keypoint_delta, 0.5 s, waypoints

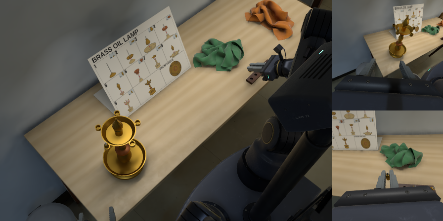R 359 1085 931, -67 55 49, 59 0 81, 10. L -183 910 264, -18 58 80, 98 0 21, 69. Base. Camera 1199, 0 84 55, 100 0 0

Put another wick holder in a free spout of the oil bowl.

R366401443481500438455501427 L500500500 B500500500
